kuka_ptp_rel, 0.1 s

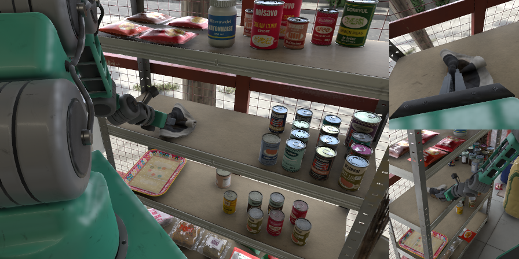R joints -62 53 29 72 34 -18 -142, 523 475 753, 77 30 -57, 36 -93 -1, 8. Torso joints 542. Camera 59 -277 1288, 51 67 -55, 79 -61 -1

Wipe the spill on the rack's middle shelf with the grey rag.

PTP_REL {A1 -1.33, A2 1.54, A3 -0.94, A4 -1.96, A5 0.67, A6 1.79, A7 0.19}
GRIP(6.0)
